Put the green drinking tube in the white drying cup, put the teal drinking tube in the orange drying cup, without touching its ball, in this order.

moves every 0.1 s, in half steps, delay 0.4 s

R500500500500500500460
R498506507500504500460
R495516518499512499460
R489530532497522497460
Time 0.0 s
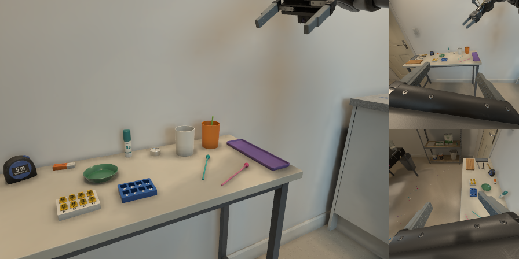C518 R547487396432556452435485575110e631452478 L602499273443518580580534549110e687518190

R488542545496530496460
R485550553496534496472
R485554559496538496500
R483554560497540494500
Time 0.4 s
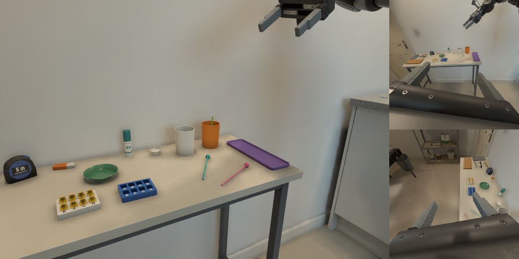C518 R546489398430556456440486579078e632452478 L602499273443518580580534549110e687518190

R483556560497540494500
R485556559496540496500
R486556561496538496500
R486556561497538494500
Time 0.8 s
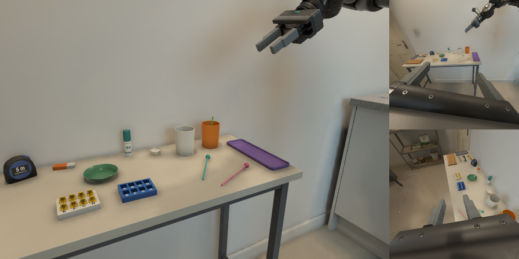C518 R542500410423557473462491592042e632453479 L602499273443518580580534549110e687518190

R486556561497540494500
R487556559496540496500
R487556559496540496500
R487558562496540496500
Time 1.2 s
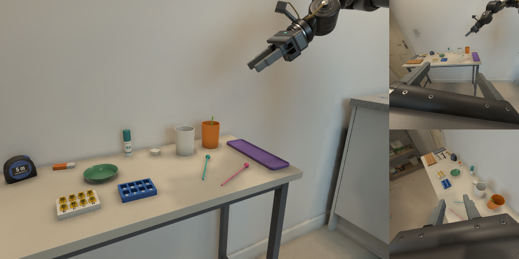C518 R539512423420560494489495599042e628453478 L602499273443518580580534549110e687518190

R484560562496538493500
R480566566496538493500
R473572567496538496500
R467574564497534497500
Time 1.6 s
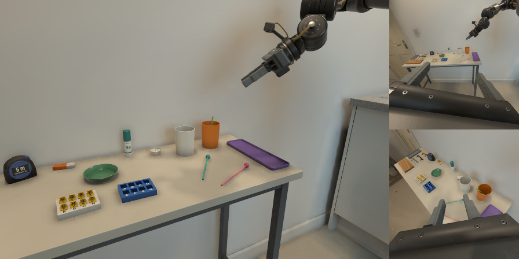C518 R536524435424563515517498598042e620455476 L602499273443518580580534549110e687518190

R465570559499526496500
R466558546499518496500
R471542530
R481524515500502500500
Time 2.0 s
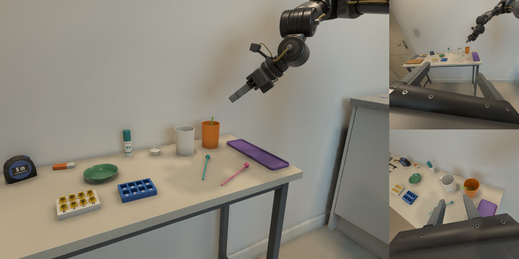C518 R531538449433566533544500590042e610461474 L602499273443518580580534549110e687518190

R493508504
hold
R500498500
hold
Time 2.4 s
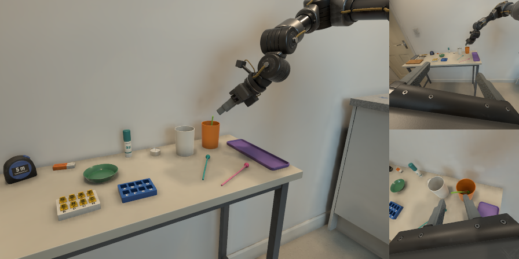C518 R524550458438568539553500585042e603468472 L601499273443518580580534549110e687518190

R493506504
R483516511
R471526516499502501500
R467534520
R468534519
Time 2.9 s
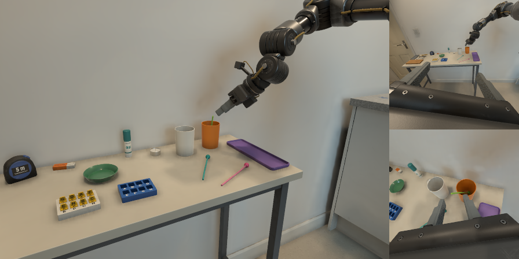C518 R523550458438568539553500585042e603468472 L602499273443518580580534549110e687518190

R476526515
R486514508
hold
R501500501
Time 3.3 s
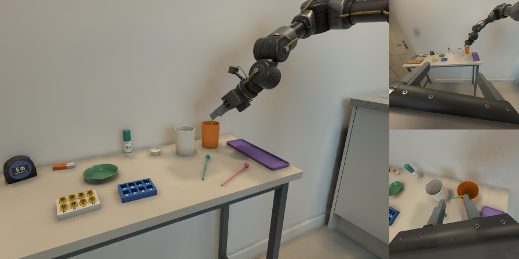C518 R518555461438568539554500584042e601472471 L602499273443518580580534549110e687518190

hold
R500500500500500500460
R500500500500500500460
R500500500500500500460
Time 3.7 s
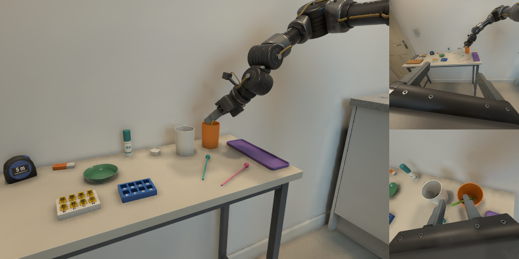C518 R514559463438568539554500584042e599474470 L602499273443518580580534549110e687518190

hold
R500500500500500500473
hold
hold
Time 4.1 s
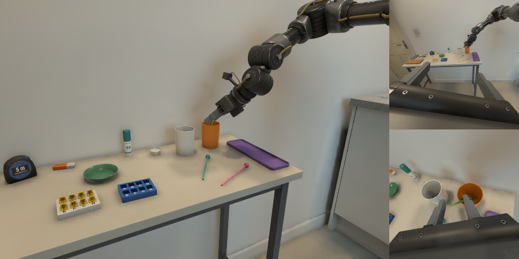C518 R514559463438568539554500584035e599474470 L602499273443518580580534549110e687518190

R501498504
R503496511
R504492524
R505488534
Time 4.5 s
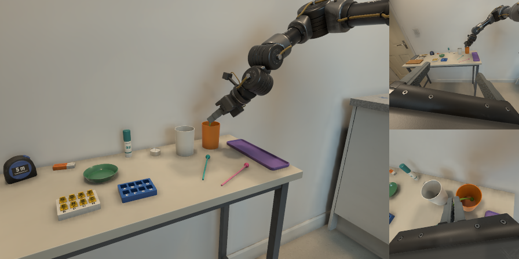C518 R514559463438568539554500584004e599474470 L602499273443518580580534549110e687518190

R506478538
R508464540
R508448534
R505436523
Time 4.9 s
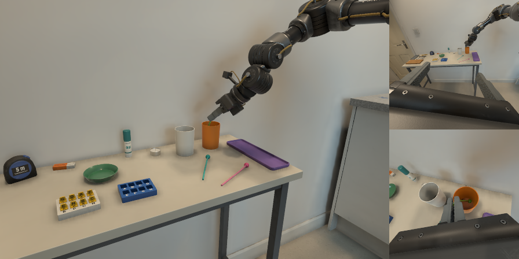C518 R515558467438568539554500584004e600473471 L602499273443518580580534549110e687518190

R501422510e527468508
R496410498e527478508
R486412486
R472422477503500500500
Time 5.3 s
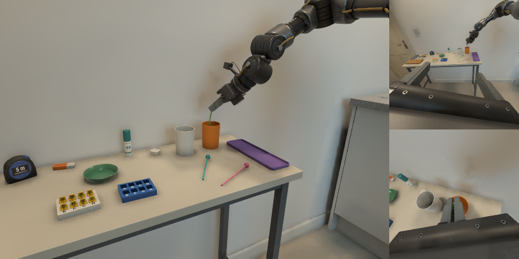C518 R516550475438568539554500584004e605466473 L602499273443518580580534549110e687518190

R460442467
R447460459501500501500
R439480453503500503500
R436500450
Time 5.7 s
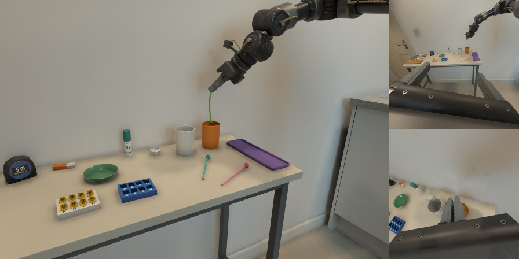C518 R515532473438568539554501584004e609461474 L602499273443518580580534549110e687518190

R440512452
R451516461
R465514472
R478510483
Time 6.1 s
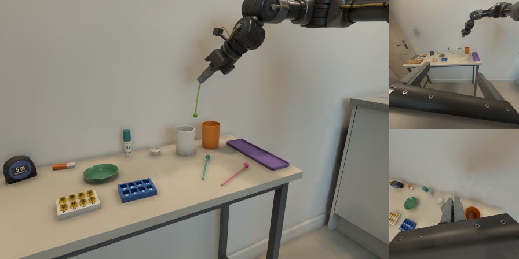C518 R503525464437567540553500585004e601469471 L602499273443518580580534549110e687518190

R489506491
hold
R500500500
R501500499
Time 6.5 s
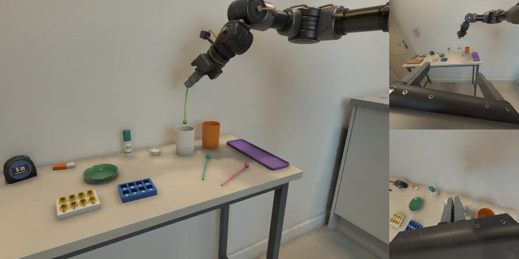C518 R494528457437566540554499584004e590481464 L601499273443518580580534549110e687518190

hold
hold
hold
hold
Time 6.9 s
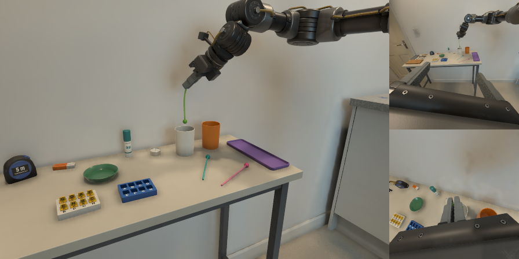C518 R493528456437566540553500585004e588482463 L602499273443518580580534549110e687518190

hold
hold
hold
hold
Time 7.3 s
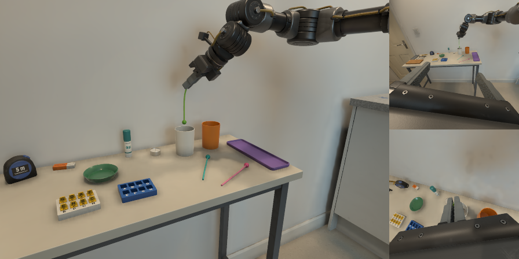C518 R493528456437566540553500585004e588482463 L602499273443518580580534549110e687518190

hold
hold
hold
hold
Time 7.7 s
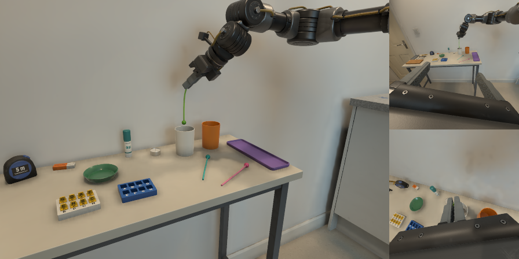C518 R493528456437566540553500585004e588482463 L602499273443518580580534549110e687518190

hold
hold
hold
hold
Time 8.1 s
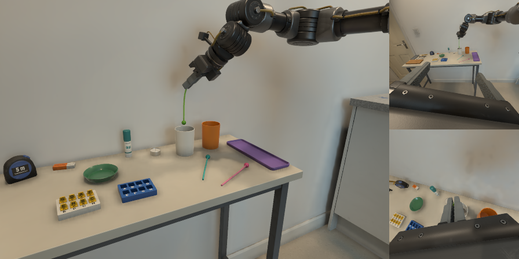C518 R493528456437566540553500585004e588482463 L602499273443518580580534549110e687518190

hold
hold
hold
hold
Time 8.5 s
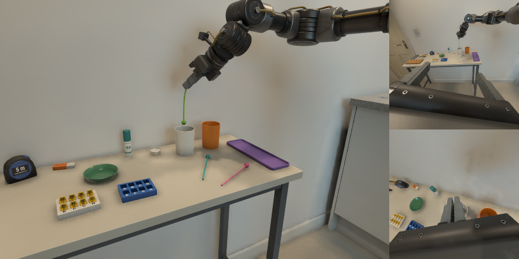C518 R493528456437566540553500585004e588482463 L602499273443518580580534549110e687518190

hold
hold
hold
R499518501
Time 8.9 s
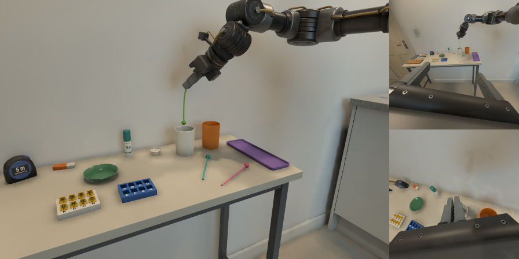C518 R493528456437566540553500585004e588482463 L602499273443518580580534549110e687518190

R497538500
R494560500
R493574498
R493586498
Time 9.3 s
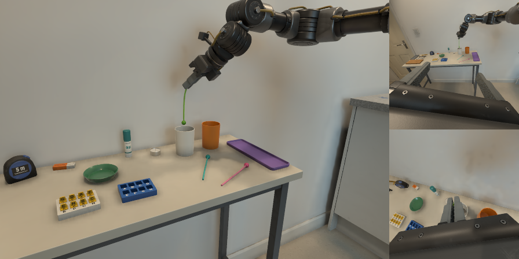C518 R493529456437566540553500585004e588482463 L602499273443518580580534549110e687518190

R494582500
R507570502500498503500
R521552505
R530530505
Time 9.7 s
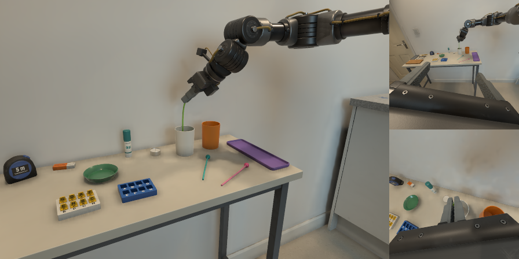C518 R492542456437566541554499584004e588485462 L602499273443518580580534549110e687518190

R531512506
R518504505
R507502502
hold
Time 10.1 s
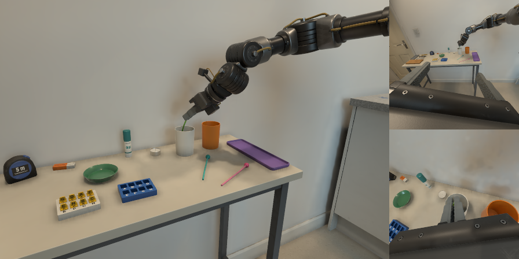C518 R494556457436565540553500585004e589489463 L601499273443518580580534549110e687518190

hold
hold
hold
hold
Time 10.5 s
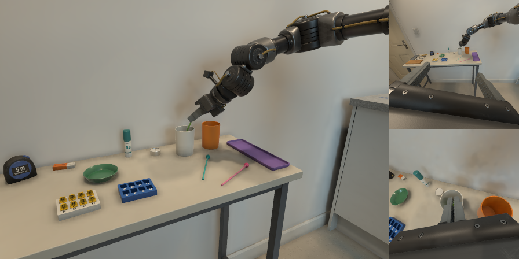C518 R497557457436566540553500585004e591486464 L602499273443518580580534549110e687518190

hold
hold
hold
hold
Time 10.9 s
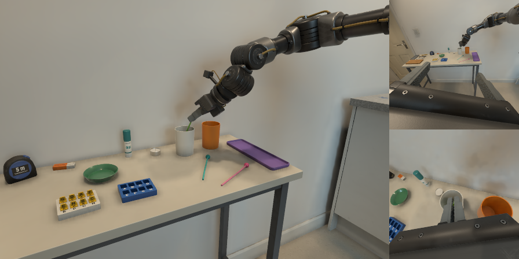C518 R497557457436566540553500585004e591486464 L602499273443518580580534549110e687518190

hold
hold
hold
hold
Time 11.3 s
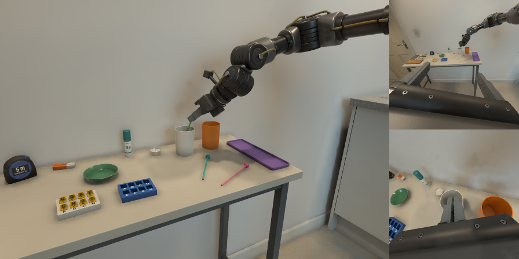C518 R497557457436566540553500585004e591486464 L602499273443518580580534549110e687518190

hold
hold
hold
hold
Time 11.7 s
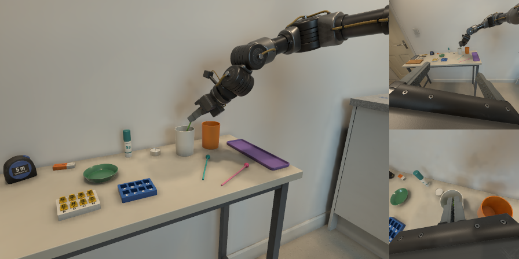C518 R497557457436566540553500585004e591486464 L602499273443518580580534549110e687518190

hold
hold
hold
hold
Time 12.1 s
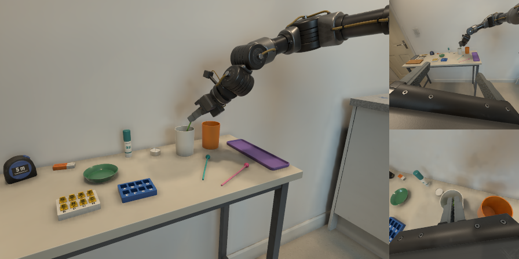C518 R497557457436566540553500585004e591486464 L602499273443518580580534549110e687518190

hold
hold
hold
hold
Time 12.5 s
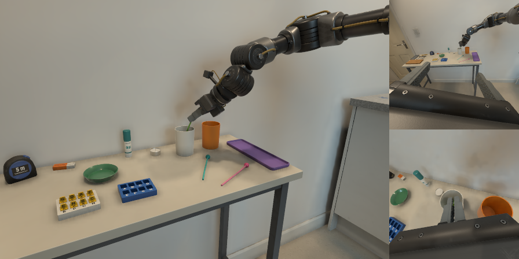C518 R497557457436566540553500585004e591486464 L602499273443518580580534549110e687518190

hold
hold
hold
hold
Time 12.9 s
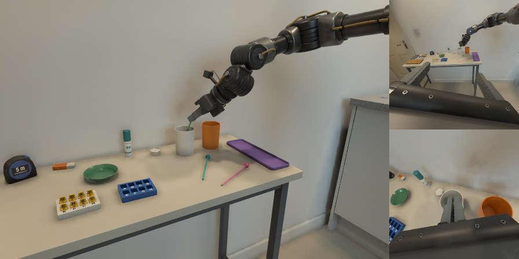C518 R497557457436566540553500585004e591486464 L602499273443518580580534549110e687518190

hold
hold
hold
hold
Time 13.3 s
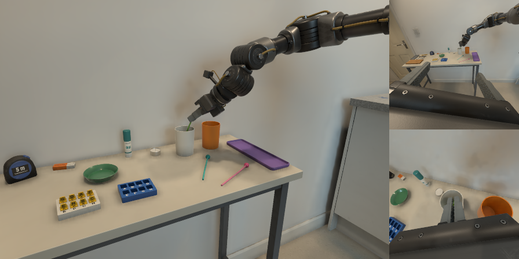C518 R497557457436566540553500585004e591486464 L602499273443518580580534549110e687518190

hold
hold
hold
hold
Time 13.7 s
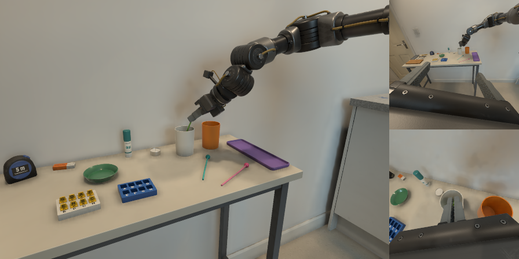C518 R497557457436566540553500585004e591486464 L602499273443518580580534549110e687518190

hold
hold
hold
hold
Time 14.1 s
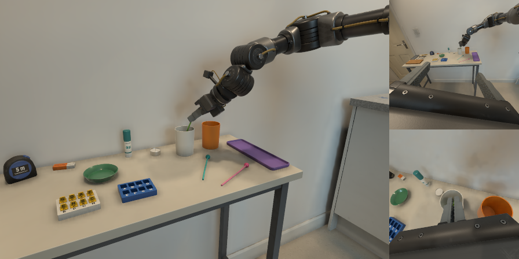C518 R497557457436566540553500585004e591486464 L602499273443518580580534549110e687518190

hold
hold
hold
R500500500500500500524
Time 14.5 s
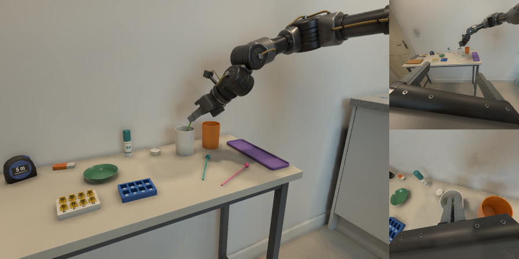C518 R497557457436566540553500585004e591486464 L602499273443518580580534549110e687518190

hold
hold
hold
hold
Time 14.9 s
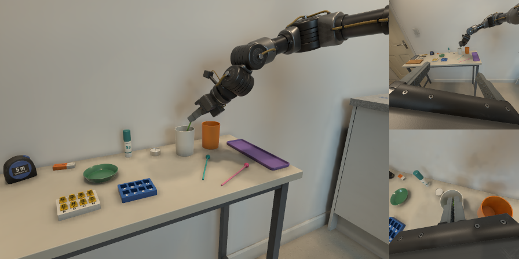C518 R497557457436566540553500585004e591486464 L602499273443518580580534549110e687518190

hold
R501498499
R507484496
R516466490
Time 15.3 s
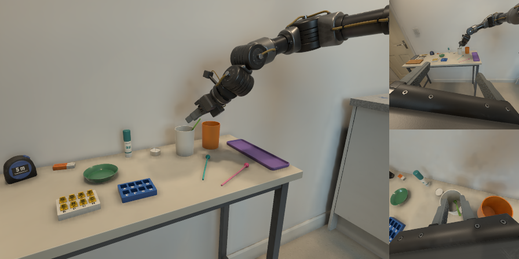C518 R497557457436566540553500585028e591486464 L602499273443518580580534549110e687518190

R522460476500488500500
R523464464500476497500
R519480459500466497500
R512500461499462499500
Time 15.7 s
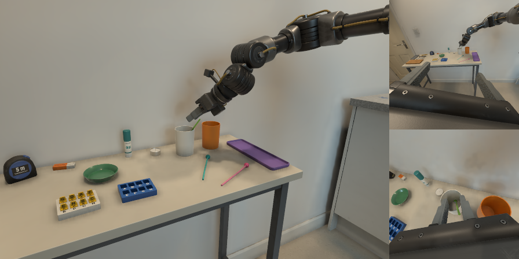C518 R498555457436566540553500585028e591486465 L601499273443518580580534549110e687518190

R506516463499460499500
R504520466500460500500
R502522468500460500500
R504522466500460500500
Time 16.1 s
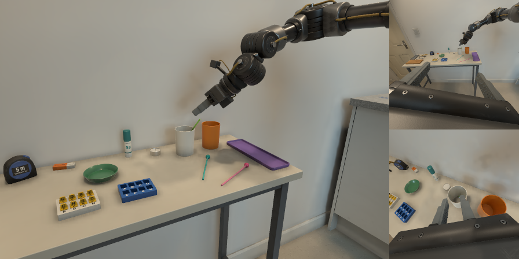C518 R503549450430566528536499593028e595478468 L602499273443518580580534549110e687518190

R504524466499460499500
R505524468499462499500
R505524468500462500500
R506524466501460499500
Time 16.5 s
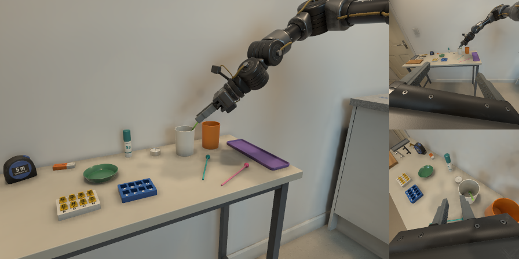C518 R503553442426567507509499600028e598472470 L602499273443518580580534549110e687518190

R505524465500460497500
R506524466499460499500
R506526466500462500500
R506526466500462500500
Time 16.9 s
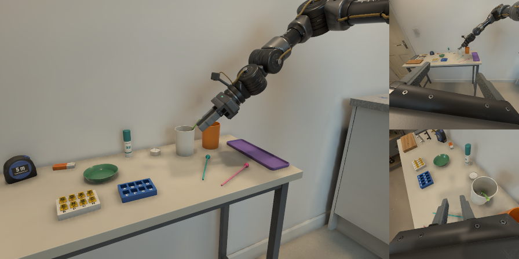C518 R504559435427567486480499598028e599472470 L602499273443518580580534549110e687518190

R506528466499462499500
R506530466500460497500
R506532463500460497500
R506534463500462500500
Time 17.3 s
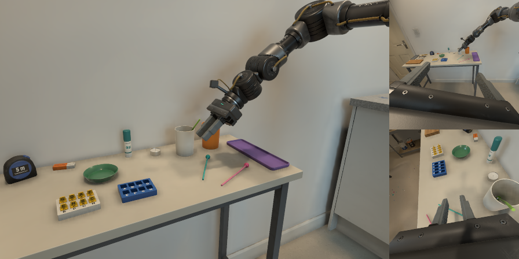C518 R506564428435568466453499588028e597476469 L602499273443518580580534549110e687518190

R505540465500464500500
R502546465501466499500
R499544467500474497500
R498538474499484499500
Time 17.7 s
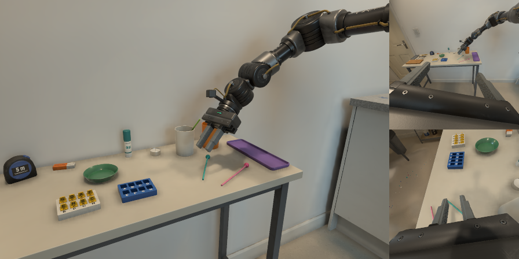C518 R507571421448569449430500571028e595484467 L602499273443518580580534549110e687518190

R497522486500492500500
hold
R500500500
R501500501
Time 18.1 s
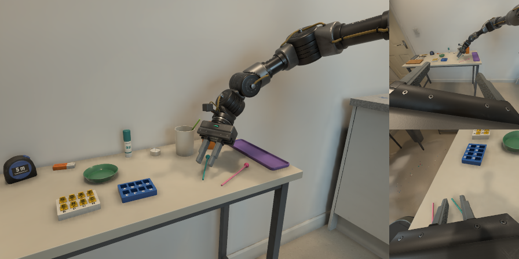C518 R508580414461569439416501554028e590495462 L602499273443518580580534549110e687518190

R500500500500502500494
R499502499
R499506496500500500500
R499508496
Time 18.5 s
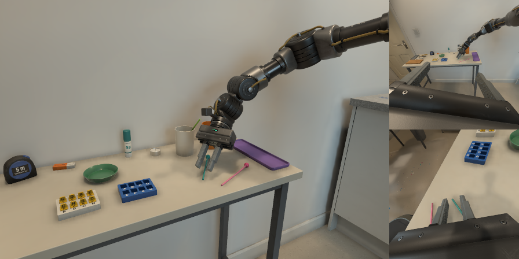C518 R507582413462569438415500552028e588498460 L602499273443518580580534549110e687518190

R499508496
R499508496
R497508494
R497508494
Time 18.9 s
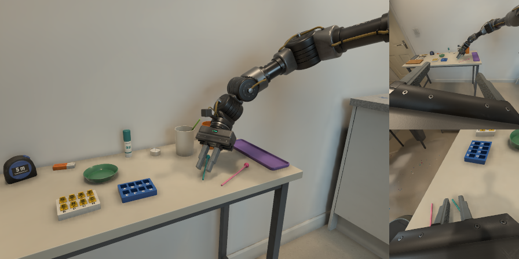C518 R507583412462569438415500553022e588499460 L602499273443518580580534549110e687518190

R497508494
R499508496
R501508499
R501508501
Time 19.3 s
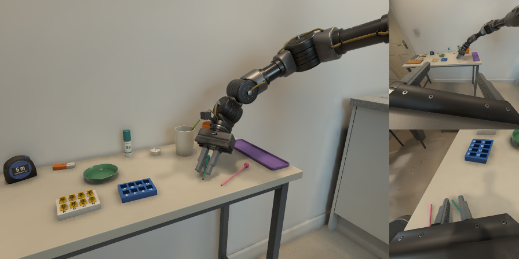C518 R507584411462569438415500553022e588500459 L602499273443518580580534549110e687518190

R500508500
R500508500
R500508500
R500500500
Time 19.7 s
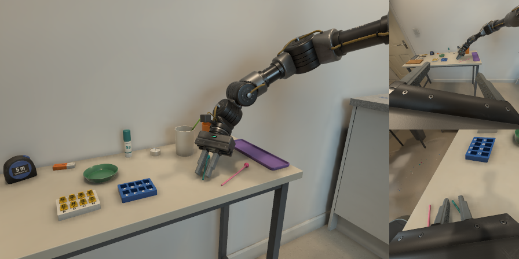C518 R507586410462569438415500553022e587502458 L602499273443518580580534549110e687518190

hold
hold
hold
hold
